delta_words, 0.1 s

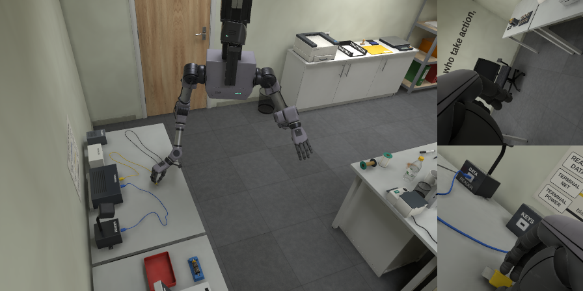R -316 1510 1383, -29 92 -28, -70 -40 -58, 15, tips 15 32 124, 22 62 125, 5 62 125, -11 40 66, -27 37 60. L 521 1108 1275, 41 90 -14, 3 14 99, 96, tips 15 12 123, 26 -105 124, 5 -106 125, -16 -106 122, -40 -102 103. Base. Camera 1535, 4 65 76, 100 -6 0

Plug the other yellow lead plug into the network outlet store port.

R left 1 down 1 near 2 tipaway 0t500500500i500500500m500499500r500500500l500500499 L right 0t500500500 B500500500
